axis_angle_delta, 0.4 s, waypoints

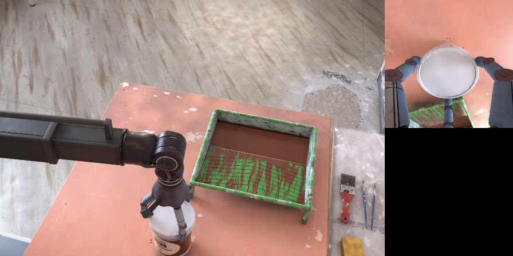R 748 103 872, 0 0 -100, -64 77 0, 114, tips 0 -68 147, 56 31 146, -56 31 146. Camera 953 -511 1831, -17 69 -70, 97 26 2

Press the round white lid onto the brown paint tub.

position: 0.0 0.0 0.0; rotation: -0.59 -0.80 -0.11 0.3; gripper: 10.0; thumb: 0.0 2.0 0.1; index: -3.1 -1.7 -0.2; middle: 3.1 -1.6 -0.2
